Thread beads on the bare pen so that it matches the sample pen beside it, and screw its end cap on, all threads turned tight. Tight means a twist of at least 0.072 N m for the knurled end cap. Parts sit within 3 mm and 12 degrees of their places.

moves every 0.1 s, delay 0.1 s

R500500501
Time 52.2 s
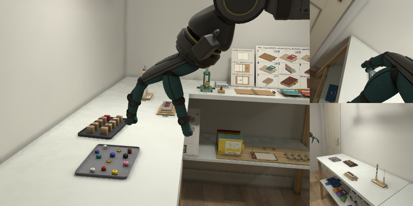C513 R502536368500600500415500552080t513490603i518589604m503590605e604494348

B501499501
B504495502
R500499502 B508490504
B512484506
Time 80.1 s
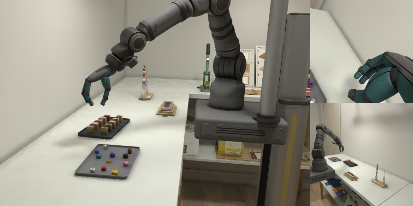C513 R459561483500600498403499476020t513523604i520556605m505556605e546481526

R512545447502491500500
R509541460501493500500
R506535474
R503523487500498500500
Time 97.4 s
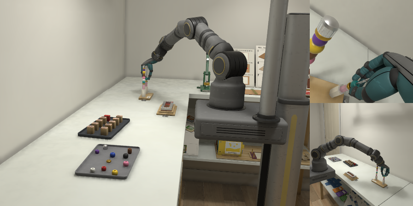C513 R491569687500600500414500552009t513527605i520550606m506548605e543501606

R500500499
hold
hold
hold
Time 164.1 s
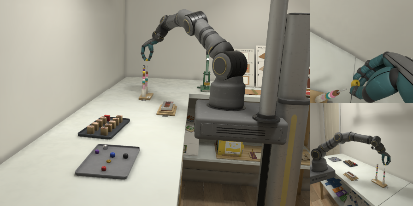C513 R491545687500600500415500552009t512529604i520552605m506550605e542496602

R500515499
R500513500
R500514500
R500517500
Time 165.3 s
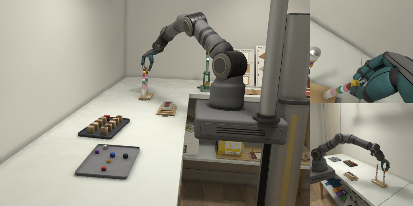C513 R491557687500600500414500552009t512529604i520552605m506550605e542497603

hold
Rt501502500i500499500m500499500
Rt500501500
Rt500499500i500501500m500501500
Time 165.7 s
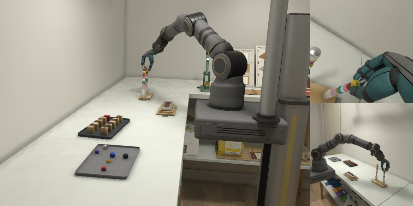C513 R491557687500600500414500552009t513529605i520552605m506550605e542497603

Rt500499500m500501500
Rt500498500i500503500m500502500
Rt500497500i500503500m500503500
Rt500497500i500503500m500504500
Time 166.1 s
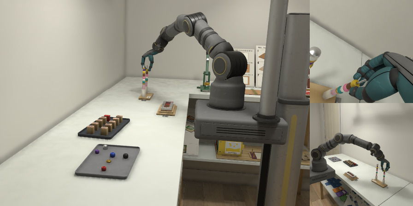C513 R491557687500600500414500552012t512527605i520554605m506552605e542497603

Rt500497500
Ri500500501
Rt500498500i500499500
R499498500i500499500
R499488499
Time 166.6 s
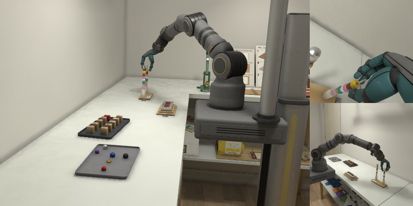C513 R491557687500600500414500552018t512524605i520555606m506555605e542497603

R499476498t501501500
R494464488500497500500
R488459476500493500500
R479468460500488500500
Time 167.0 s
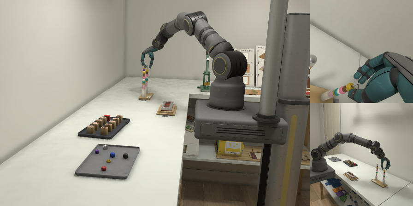C513 R490550685500600500414500551018t513524605i520555605m506555605e542494601

R472481447500484500500e497475471
R467492439500482500500e496476468
R466497435500481500500
R465499434499480500500
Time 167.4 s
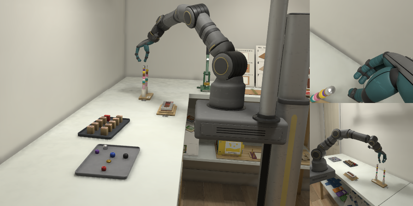C513 R482544669500600501407500536017t513524605i520555605m506555605e541486591

R465499434499480500500
R465500434499480499500
R465500433500480499500
R466500433500481500500
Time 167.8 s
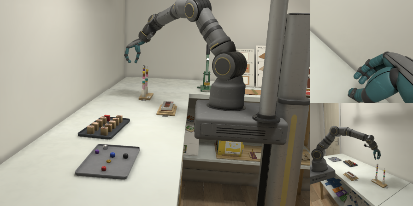C513 R471543648500600500401500515017t513524605i520555605m506555605e541482583

R466499433500482500500
R467499433499482500500
R469500433499482500500
R470500432499482500500
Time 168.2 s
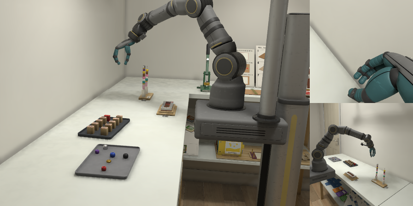C513 R460543627500600500400500494017t513524605i520555605m506555605e541479577

R473500431500481500500
R475499430500481500500
R477500429500480500500
R480500428499480500500
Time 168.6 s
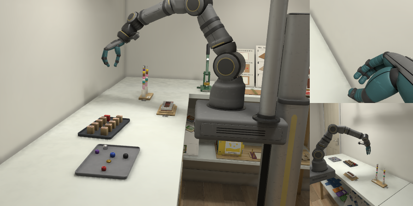C513 R452543605500600501403500474017t513524605i520555605m506555605e540478572

R483500428499479500500
R487499427500479500500
R490499426500478500500
R494499426500478500500
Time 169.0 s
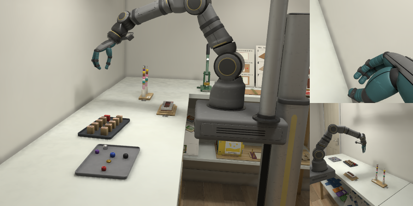C513 R446543582500600500412500453017t513524605i520555605m506555605e539478568

R498500427500477500500
R503500427500477500500
R507500426499477500500
R510500426499478500500
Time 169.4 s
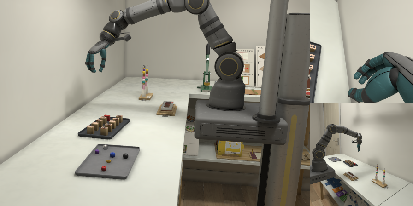C513 R446543558500600501426500432017t513524605i520555605m506555605e538478564

R512500427499479500500
R512501427500480500500
R513503428500480500500
R512509428500480500500e491505482
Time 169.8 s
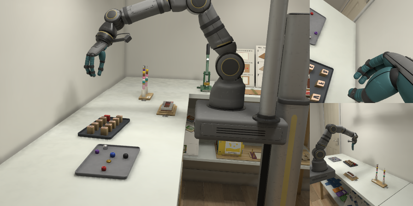C513 R449543534500600500444500417017t513524605i520555605m506555605e537478559

R512515430500479500500e487508481
R512523432500479500500
R512530434499480500500
R511536437499480500500
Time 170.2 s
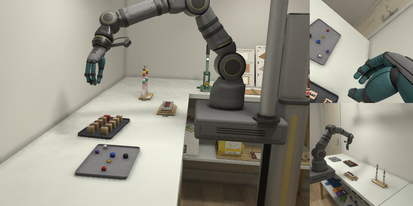C513 R453549512500600501464501407017t513524605i520555605m506555605e533481553

R510541440499480500500
R510543441500480500500
R510544442500480500500
R510544444500481500500
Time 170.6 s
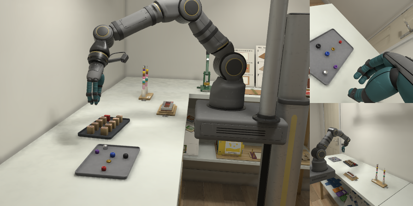C513 R457561492500600500486500401017t513524605i520555605m506555605e524489547

R510544447499482500500
R508540460499486500500
R505534474
R502523487
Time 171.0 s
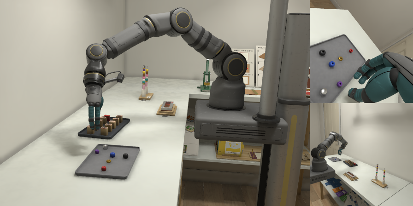C513 R459575477501600500504500400017t513524605i520555605m506555605e517500540

R501512495
hold
hold
hold
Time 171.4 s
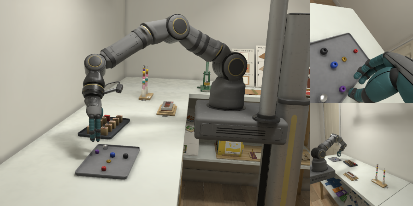C513 R460580474500600500506500400017t513524605i520555605m506555605e516502539

hold
hold
R500499502
hold
R501499503
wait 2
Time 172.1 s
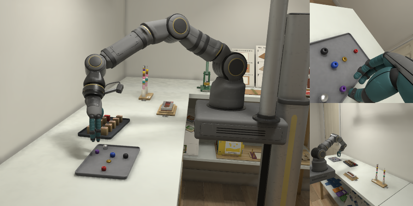C513 R460580475500600500506500400017t513524605i520555605m506555605e516502539

R500499501
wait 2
R500507500
R500515500
R500522500
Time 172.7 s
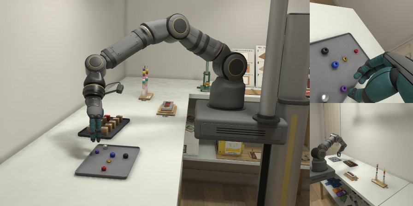C513 R460581474500600500506500400017t513524605i520555605m506555605e516503539

R501524500
R501522501
R500517501
R500510501
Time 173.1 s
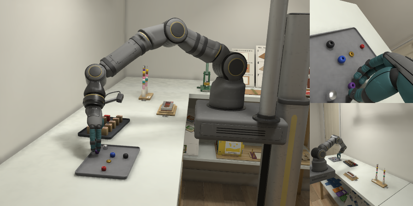C513 R460589474500600500506500400017t513524605i520555605m506555605e514506539

R500505501500499501500
hold
Rt500503500i500497500m500497500
R500500501500500500500t500505500i500495500m500495500
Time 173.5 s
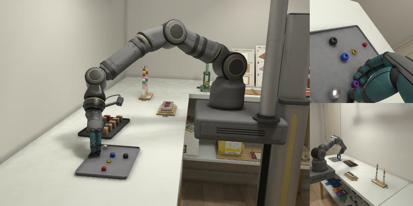C513 R460590474499600500507500400017t513525605i520554605m506555605e514507539

Ri500495500m500495500
Rt500506500i500495500m500495500
Rt500507500i500495500m500495500
Rt500507499i500494500m500495500
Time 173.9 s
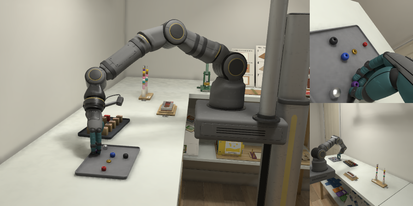C513 R460590475500600500507500400008t513527606i520549606m506548605e514507539

Rt500506499i500498500m500494500
Rt500506498i499498499m500499499
Rt500508498i499497499m499499499
Ri499497499
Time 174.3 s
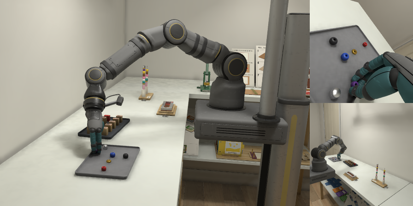C513 R460590475500600500507500400006t513528606i520548606m505546605e514507539

hold
hold
R500496500
R500490500
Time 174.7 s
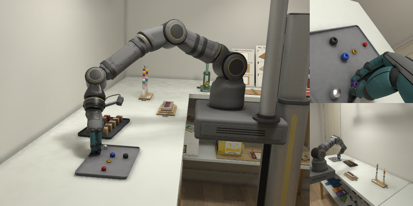C513 R460590475500600500507500400005t512529605i520548606m505546605e514507539

R500479501
R500468503500501500500
R498457512500504500500
R496449522500508500500
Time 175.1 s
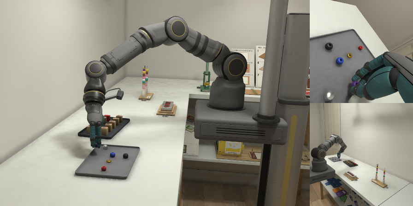C513 R460581475500600500505500400004t512530605i520548606m505547606e516502540

R494446535500513500500
R493445544500516499500
R493446550500518499500e529461520
R492447553500519499500t502505499
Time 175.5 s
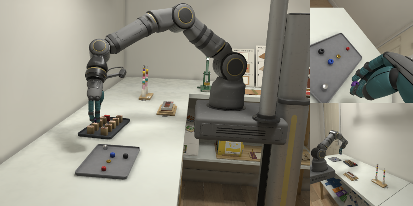C513 R458564487500600500490500401004t512530605i520548606m505547606e523490547

R492448554500519500500
R491450555500520500500
R491455559500520500500
R490461562500520500500
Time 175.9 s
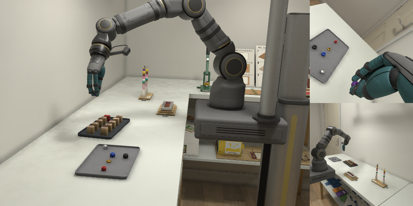C513 R455549504500600500469500405005t512530605i520548606m505547606e533481552

R490470567500520500500
R489479570500520499500
R488487572500520499500
R488493573500520500500
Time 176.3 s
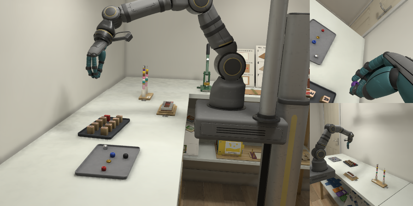C513 R451540526500600500448500414005t512530605i520548606m505547606e538477557

R488498574500520500500
R489499574500520500500
R490500574500520500500
R491500574501521500500
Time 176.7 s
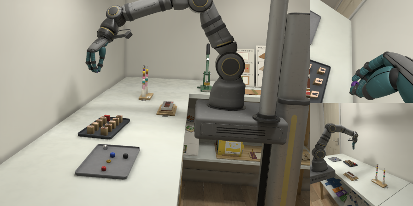C513 R447540552500600500429500430005t512530605i520548606m505547606e540476562

R494500575501522500500
R498499575500522500500
R503499575500522500500
R507499575500522500500
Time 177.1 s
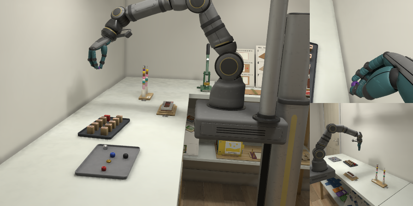C513 R446540573500600500416500446005t512530605i520548606m505547606e540477566

R510500574501521500500
R513500574501521500500
R516500573500521500500
R519500572500520500500
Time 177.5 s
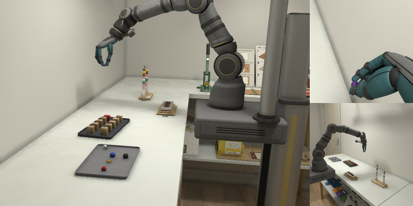C513 R450540596500600500406500467005t512530605i520548606m505547606e541477571

R523500571500519500500
R525500570500519500500
R528499569500519500500
R529499569501518500500
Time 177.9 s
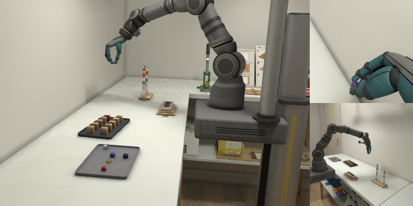C513 R457540618500600500401500488005t512530605i520548606m505547606e542478576

R531500568501518500500
R532500567501518500500
R534499566500518500500e499509517
R535500566500518500500
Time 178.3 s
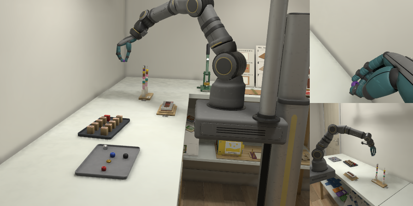C513 R469540643500600500401500510005t512530605i520548606m505547606e542480581

R535500565500519500500
R535500566500519500500
R535500566500520500500
R534499566501519500500
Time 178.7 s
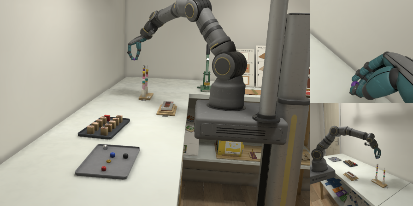C513 R478540661500600499404500528005t512530605i520548606m505547606e542484589

R534500565501519500500
R533501562501518500500
R528505551501515500500
R520509538500512500500
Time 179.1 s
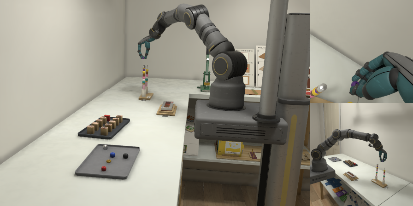C513 R489541682500600500412500548005t512530605i520548606m505547606e542492598

R511508522
hold
hold
hold
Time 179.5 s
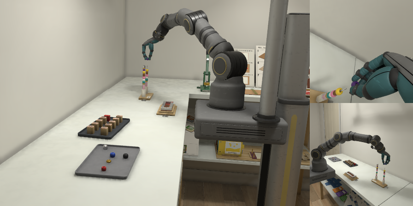C513 R491542687500600500415500552005t512530605i520548606m505547606e542496602

R500500500
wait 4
R499500499
hold
hold
hold
R499508500
R499515500
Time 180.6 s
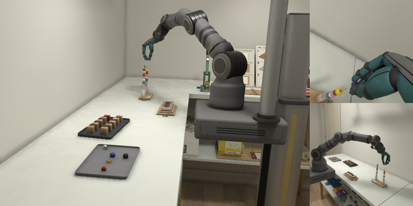C513 R491543686500600500415500552005t512530605i520548606m505547606e542496602

R499519501
R499518500
R500515500
R500514500
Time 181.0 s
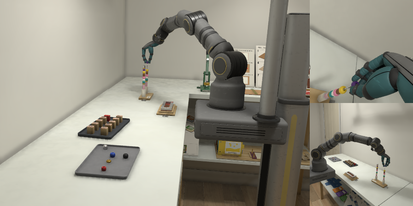C513 R491548687500600500415500552005t512530605i520548606m505547606e542496602

R500515500
R500516500
R500513500
hold
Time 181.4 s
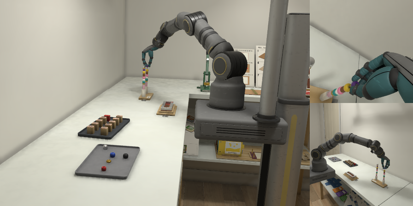C513 R491553687500600500415500552005t512530605i520548606m505547606e542497602

hold
hold
hold
hold
Rt501500500i500503501m500496497
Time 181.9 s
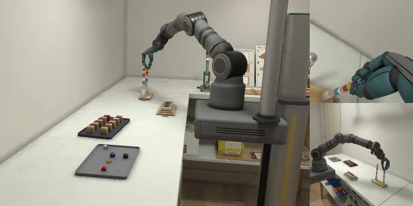C513 R491554687500600500415500552005t512530605i520548606m505547606e541497603

Rt500487501i500516502m499490487
Rt500477502i496530501m499488472
Rt500466499i494533498m501492465
Rt500470497i495526496m501499471
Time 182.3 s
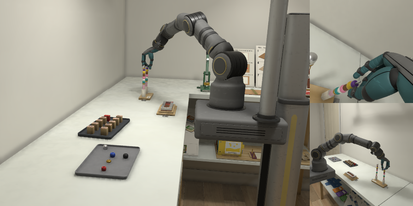C513 R491554687500600500415500552024t513515607i519569608m505535585e542497603

Rt500480496i495514496
hold
Rm500501498
R499498500t500505501i499497501
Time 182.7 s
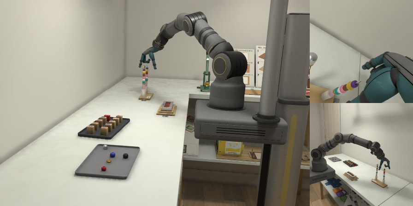C513 R491554687500600500415500552059t513490603i513589604m505536563e541497602

R499488499t500509498i500492500
R497476496t500513494i500488496
R490469482500498500500t500513488i500488490
R482470465500496500500t500511488i500489487
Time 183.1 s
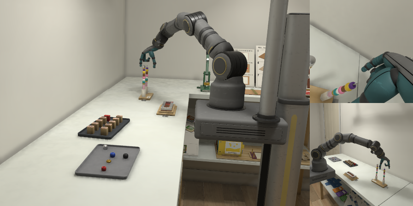C513 R491550686500600500415500552042t513502601i513577603m505536562e542495601

R473479449500494500500t500511492i500490491
R468488439500493500500t501511496i501490495
R465495435500492499500t501509499i501490499e496473459
R464499433500492499500t501504499i501495499
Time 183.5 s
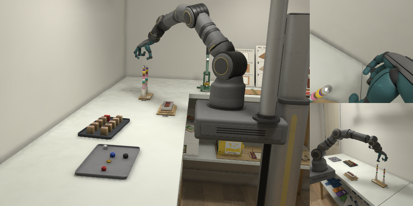C513 R483544671500600500412500547022t513515591i513564592m505536562e541485589

R464500433500492499500i501495500
R464500433499492500500t500502500i500496500
R464500433499492500500t500501500
R464500433499492500500t500503500i500498500
